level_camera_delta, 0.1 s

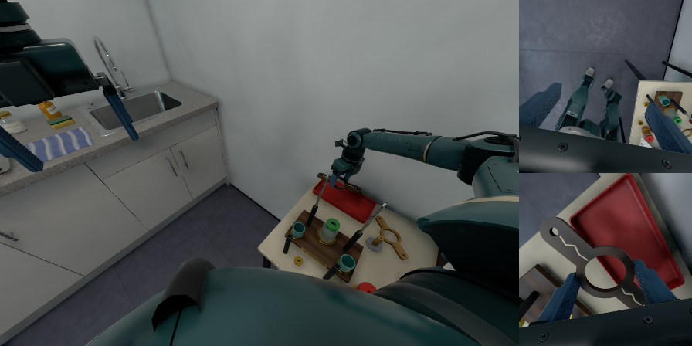R 334 535 489, 0 100 -1, 90 1 43, 71. L -258 152 212, 0 100 0, 79 0 61, 110. Base. Head -18 45. Camera 666, 0 71 71, 100 0 0

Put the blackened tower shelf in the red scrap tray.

R535522503500500500490 L500500500 B500500500 E500500
